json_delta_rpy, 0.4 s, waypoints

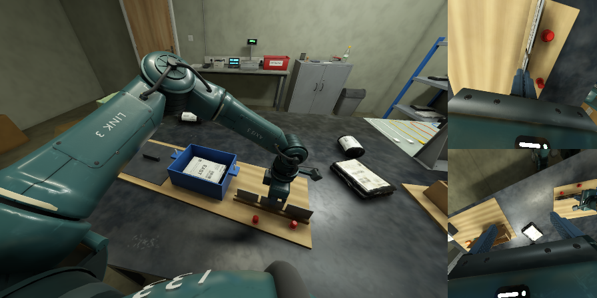R 327 -384 479, 0 0 -100, 0 100 0, 110. L 433 -31 71, 1 1 -100, -100 4 -1, 2. Base. Head 19 38. Camera 111 28 503, 75 26 -61, 32 -95 0

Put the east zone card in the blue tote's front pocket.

{"left": {"position": {"x": 5.5, "y": 9.3, "z": 108.6}, "grip": 0.00}, "base": {"forward": -0.1, "left": -0.1, "turn_left": 0.0}}
